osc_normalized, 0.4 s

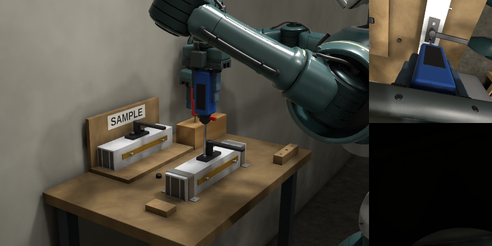R 618 -282 101, 9 -1 -100, -8 -100 1, 28. L 394 55 225, 0 0 -100, -100 7 0, 42. Base. Camera -127 1052 497, 48 -83 -29, -86 -50 0

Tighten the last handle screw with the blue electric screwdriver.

[0.000, 0.000, 0.000, 0.000, 0.000, 0.000, 0.49, 0.000, 0.000, -0.002, 0.000, 0.000, 0.000, 0.42, 0.000, 0.000, 0.000]
